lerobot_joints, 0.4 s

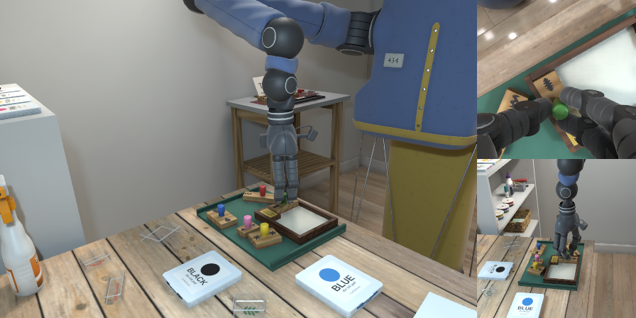R joints 108 26 -113 114 -69 9 125, 676 -51 58, 1 3 -100, 63 78 3, 5, tips 0 -15 176, 15 13 178, -15 12 178. Torso joints 558. Camera 1267 474 441, -61 -71 -34, -74 67 -5
{"j1.pos": 108.4, "j2.pos": 26.4, "j3.pos": -112.8, "j4.pos": 114.1, "j5.pos": -68.7, "j6.pos": 8.8, "j7.pos": 125.1, "grip.pos": 3, "thumb_x.pos": 0.0, "thumb_y.pos": -15.0, "thumb_z.pos": 176.4, "index_x.pos": 15.2, "index_y.pos": 12.8, "index_z.pos": 178.2, "middle_x.pos": -15.2, "middle_y.pos": 11.7, "middle_z.pos": 177.7, "t1.pos": 558.1}

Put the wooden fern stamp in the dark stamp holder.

{"j1.pos": 108.3, "j2.pos": 26.4, "j3.pos": -112.9, "j4.pos": 114.1, "j5.pos": -68.6, "j6.pos": 8.7, "j7.pos": 125.1, "grip.pos": 11, "thumb_x.pos": 0.0, "thumb_y.pos": -21.9, "thumb_z.pos": 177.2, "index_x.pos": 15.2, "index_y.pos": 20.8, "index_z.pos": 178.2, "middle_x.pos": -15.2, "middle_y.pos": 20.7, "middle_z.pos": 178.5, "t1.pos": 558.0}
